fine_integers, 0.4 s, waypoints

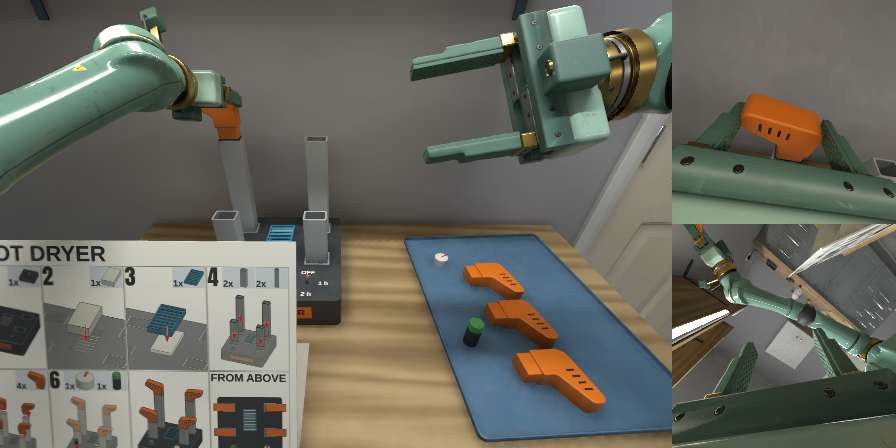R 447 -148 422, 18 97 -18, -65 -2 -76, 68. L 817 106 359, 91 -18 -37, -20 -98 -1, 87. Base. Head -10 34. Camera 186 -16 492, 81 -15 -56, -18 -98 0
44709,-14821,42161,-15988,7482,3677,6788,81682,10567,35880,25022,-2610,17050,8709,0,0,0,-1778,5997

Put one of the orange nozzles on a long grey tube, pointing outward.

44710,-14821,42161,-15991,7482,3675,6789,81633,10605,34790,25001,-2607,17043,7734,-3,-14,-4,-1784,5997
